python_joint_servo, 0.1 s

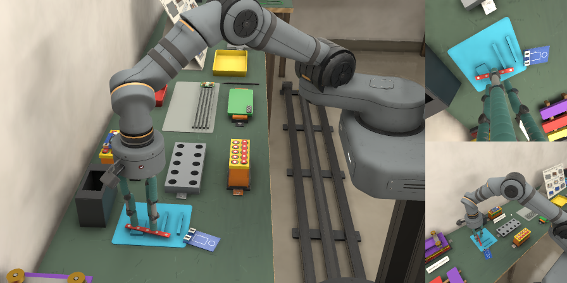R joints 15 -49 51 75 -17 64 90, 585 213 50, -2 0 -100, -96 -27 1, 35. Torso joints 722. Base. Camera 388 1011 762, 6 -84 -54, -100 -7 0
arm.servo_j([0.262, -0.851, 0.888, 1.308, -0.292, 1.122, 1.573])
arm.gripper.move(0.035)
torso.move(0.722)
base.move(0.000, 0.000, 0.000)

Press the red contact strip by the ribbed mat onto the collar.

arm.servo_j([0.272, -0.863, 0.897, 1.318, -0.282, 1.085, 1.588])
